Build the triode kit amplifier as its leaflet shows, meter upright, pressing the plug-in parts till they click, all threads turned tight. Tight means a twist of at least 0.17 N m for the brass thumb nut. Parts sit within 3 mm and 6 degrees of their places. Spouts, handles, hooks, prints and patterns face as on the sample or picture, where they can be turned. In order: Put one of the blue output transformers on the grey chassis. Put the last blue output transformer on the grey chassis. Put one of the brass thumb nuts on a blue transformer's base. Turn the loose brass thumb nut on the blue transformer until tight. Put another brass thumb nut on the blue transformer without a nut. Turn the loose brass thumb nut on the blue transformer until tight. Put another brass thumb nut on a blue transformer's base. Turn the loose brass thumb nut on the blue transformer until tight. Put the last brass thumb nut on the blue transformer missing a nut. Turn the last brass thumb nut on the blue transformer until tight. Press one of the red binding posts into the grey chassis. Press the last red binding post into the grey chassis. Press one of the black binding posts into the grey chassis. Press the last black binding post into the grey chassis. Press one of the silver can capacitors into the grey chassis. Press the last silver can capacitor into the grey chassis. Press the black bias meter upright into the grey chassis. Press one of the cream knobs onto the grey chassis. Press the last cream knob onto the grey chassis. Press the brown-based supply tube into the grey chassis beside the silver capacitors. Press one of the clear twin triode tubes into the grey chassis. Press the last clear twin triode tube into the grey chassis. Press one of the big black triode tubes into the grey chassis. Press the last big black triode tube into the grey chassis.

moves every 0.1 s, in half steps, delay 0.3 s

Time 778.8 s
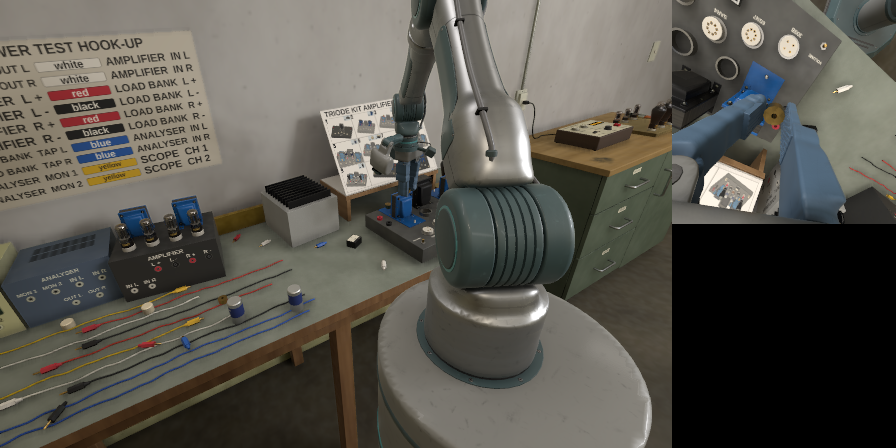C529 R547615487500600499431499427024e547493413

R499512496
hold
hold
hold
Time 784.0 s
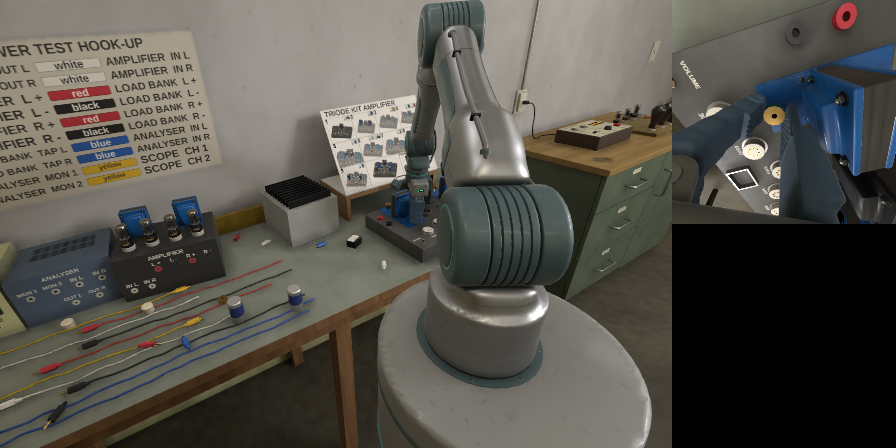C529 R554640493501600506510494599024e551507423

R504500488502592499500
R502500489501568497500
R499500491501538497500
R498500494
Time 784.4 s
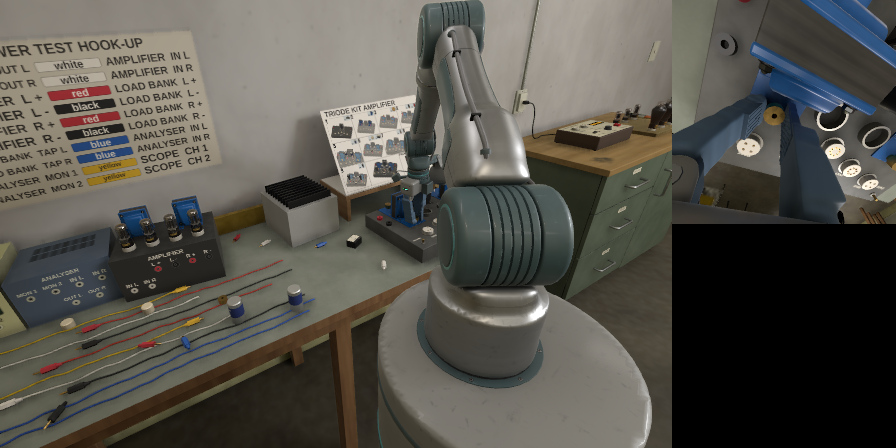C529 R557640492505600504580494560024e551507423

hold
hold
R498500497499498498510
R498500497499498498508
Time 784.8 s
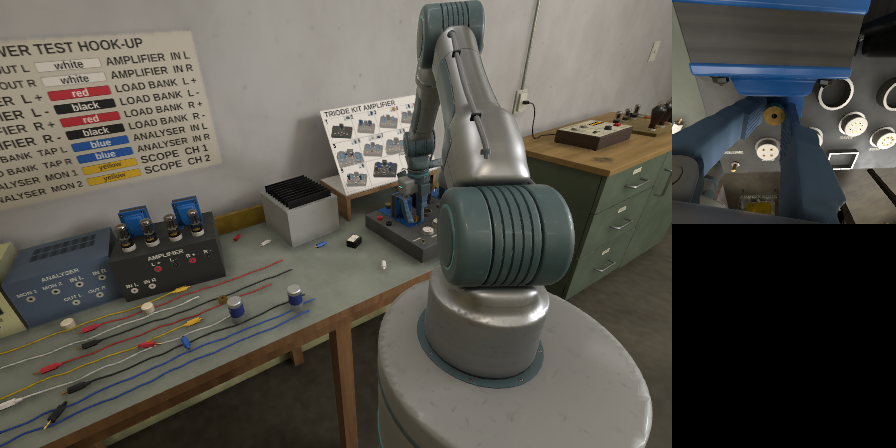C529 R557640491506600502595494531024e550507423

hold
R497500495502500499500
R498500497502488499500
R501498502500464500500
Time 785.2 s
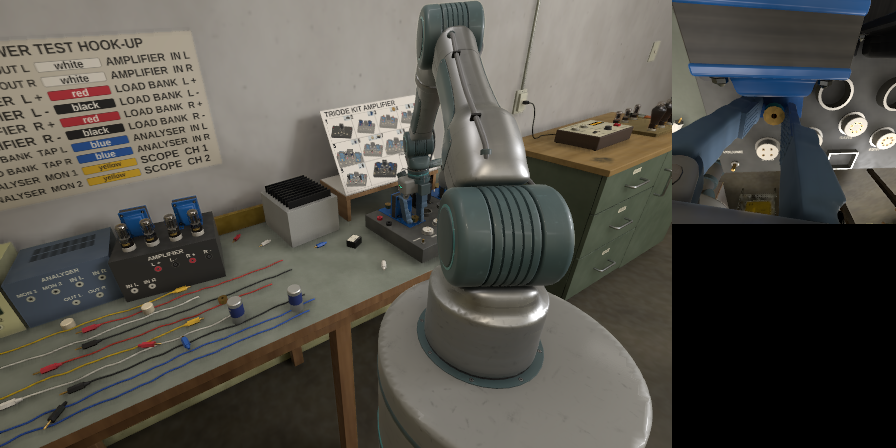C529 R557640491506600501595494531034e550507423

R499496506499436498500
R496496508500410500500
R493496507500396500500
R492496506502394499500
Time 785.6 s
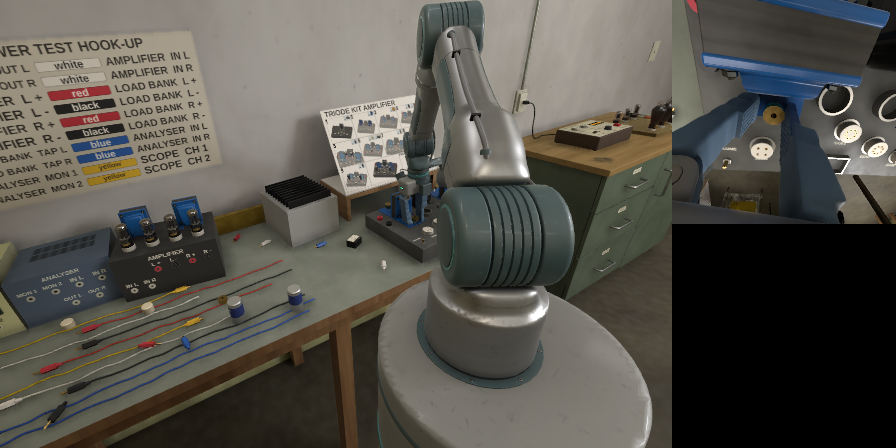C529 R557640491506600503588493547032e550507423

R488496503502392499500
R486496500500392500500
R486496497500392500500
R488498496500392500500
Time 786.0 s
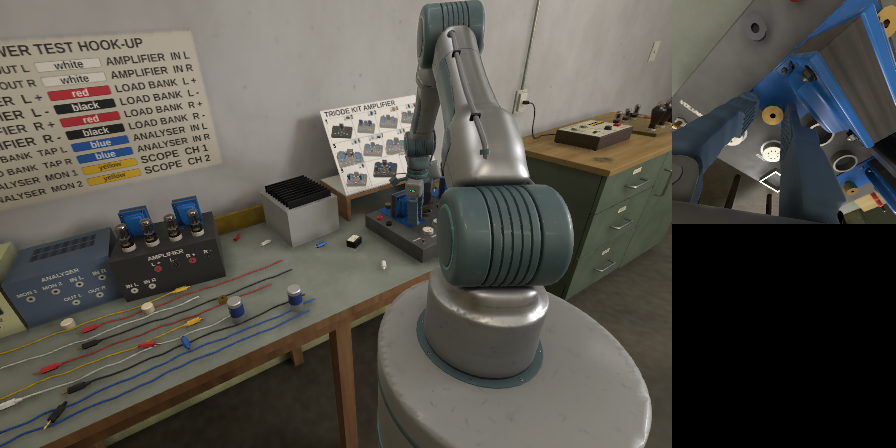C529 R555640493503600506532493595032e551507423

R487498492500392500500
R489498488500394500500
R491496487500394500500
R494496487500392500500
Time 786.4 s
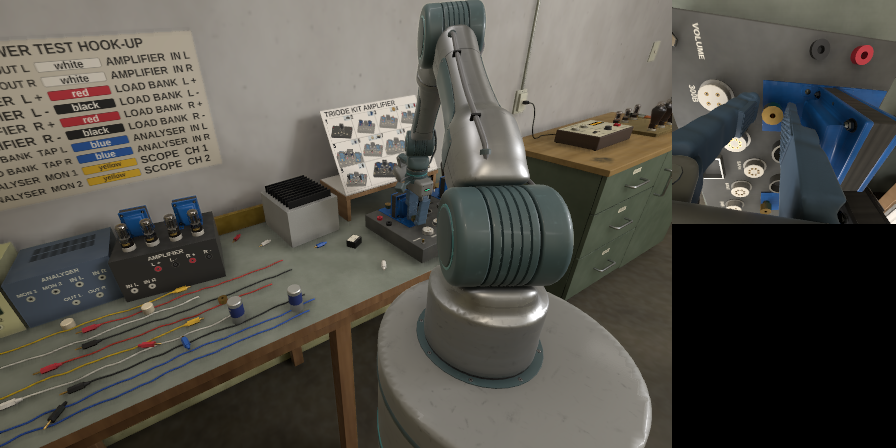C529 R552640493497600506454493588032e551507423

R496496486500392500500
R499498484500392500500
R501498483500392500500
R503498483499392498500
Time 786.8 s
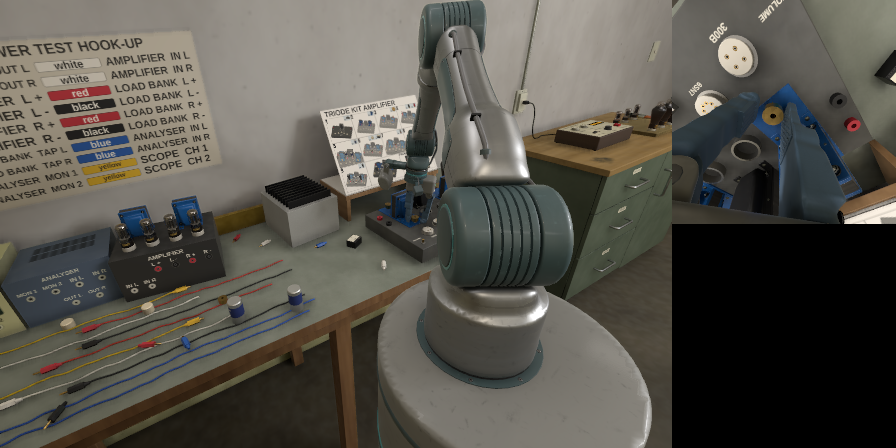C529 R551640491493600502404493529032e551507423

R506496487499404498500
R506496491500424500500
R507498496500452500480
R505498497500478500500
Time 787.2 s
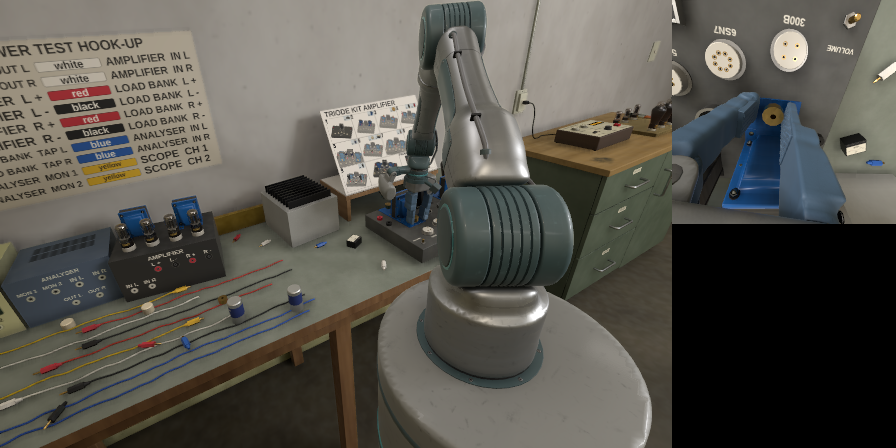C529 R551640488494600497413493452032e552507423

hold
hold
hold
hold
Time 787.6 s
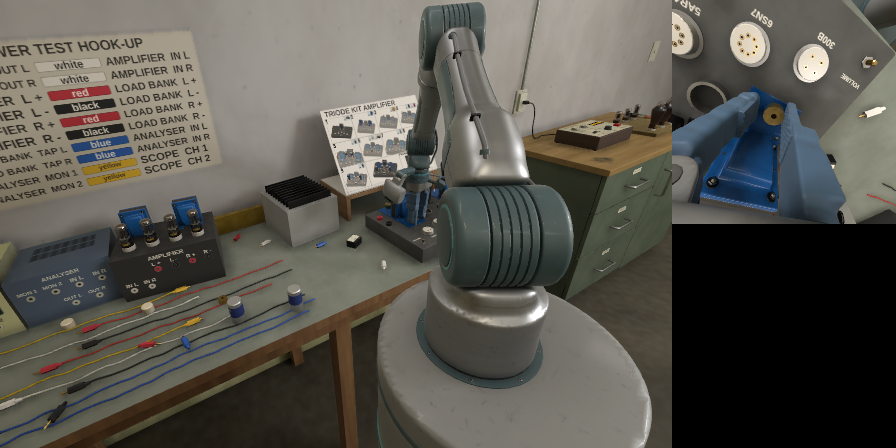C529 R552640488495600495431493428032e552508424

hold
hold
hold
hold
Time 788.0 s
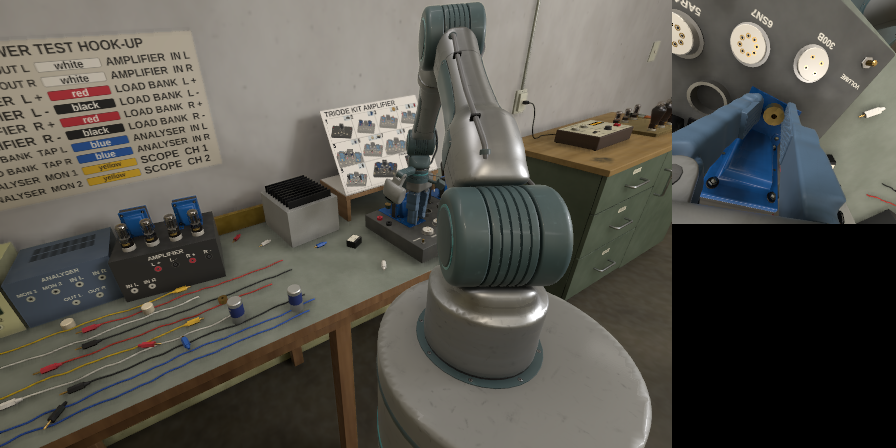C529 R552640488495600495431493428024e552508424

R499498498500514500500
R498498501500536500500
R497498502500562500500
R496498505500588500500
